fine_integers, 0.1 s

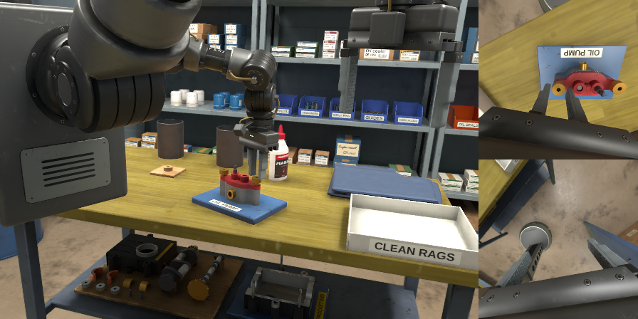R 329 -481 1347, 0 0 -100, 0 -100 0, 110. L 620 -3 1083, 0 0 -100, 12 99 0, 30. Camera -161 -701 1422, 68 67 -28, 71 -71 3
32874,-48148,134726,-31395,16,1,11000,61966,-343,108287,-1932,-31331,18,3040

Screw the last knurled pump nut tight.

32896,-48124,134752,-31397,13,-3,11000,61977,-270,108270,6512,-30711,23,3040
